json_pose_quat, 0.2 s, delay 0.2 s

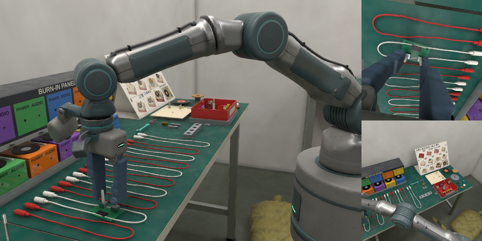R 606 444 37, 4 -1 -100, 96 -26 4, 38. Base. Camera 272 995 382, 26 -92 -29, -96 -27 -1
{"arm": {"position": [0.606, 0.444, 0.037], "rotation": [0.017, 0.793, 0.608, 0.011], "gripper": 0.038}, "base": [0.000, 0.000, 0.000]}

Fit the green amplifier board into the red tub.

{"arm": {"position": [0.606, 0.444, 0.040], "rotation": [0.019, 0.793, 0.609, 0.009], "gripper": 0.000}}
